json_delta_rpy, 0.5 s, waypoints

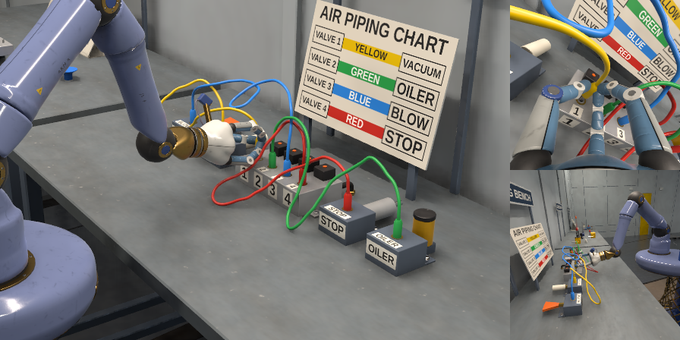R 563 410 92, 86 46 -22, 49 -87 9, 7, tips 0 -16 146, 8 8 144, -3 8 143. Base. Camera 273 -1147 714, 17 90 -40, 98 -18 1

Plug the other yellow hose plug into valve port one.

{"arm": {"position": {"x": -0.4, "y": 0.2, "z": -6.1}, "rotation": {"roll": -0.2, "pitch": -0.1, "yaw": 0.0}, "grip": 0.22, "thumb": {"thumb_x": 0.0, "thumb_y": 32.1, "thumb_z": -22.1}, "index": {"index_x": -31.8, "index_y": -22.0, "index_z": -31.9}, "middle": {"middle_x": 26.2, "middle_y": -21.9, "middle_z": -29.1}}}
